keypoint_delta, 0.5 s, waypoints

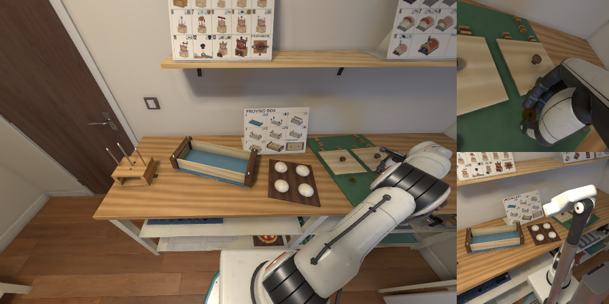R 840 670 521, 0 100 0, 69 0 72, 20, tips 21 43 177, 34 83 178, 8 86 178, -14 60 81, -31 59 73. Base. Head 0 44. Camera 1615, 0 70 72, 100 0 0

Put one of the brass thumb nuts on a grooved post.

R382461499514500510484500495t502517496i498492498m500492497r500502498l500501499 B500500500
